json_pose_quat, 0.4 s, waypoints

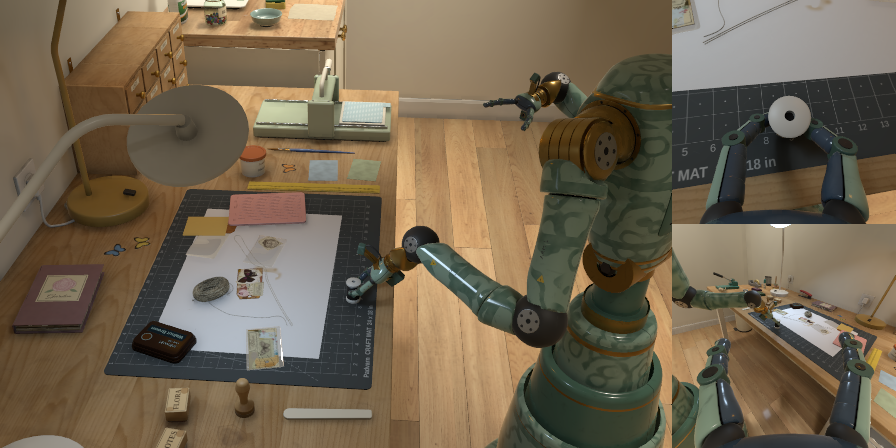R 356 -65 245, -2 100 -7, 98 3 17, 83, tips 0 -50 96, 0 49 97. L 332 370 31, 57 40 -72, 57 -82 0, 12, tips 0 15 97, 0 -8 97. Camera -513 1136 940, 63 -54 -56, -65 -76 0
{"right": {"position": [0.356, -0.065, 0.245], "rotation": [0.443, -0.464, -0.566, -0.518], "gripper": 0.083, "thumb": [0.000, -0.050, 0.096], "index": [0.000, 0.049, 0.097]}, "left": {"position": [0.332, 0.370, 0.031], "rotation": [0.112, -0.885, -0.277, -0.358], "gripper": 0.012, "thumb": [0.000, 0.015, 0.097], "index": [0.000, -0.008, 0.097]}}

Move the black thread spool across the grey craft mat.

{"left": {"position": [0.332, 0.371, 0.030], "gripper": 0.026, "thumb": [0.000, 0.027, 0.099], "index": [0.000, -0.021, 0.099]}}
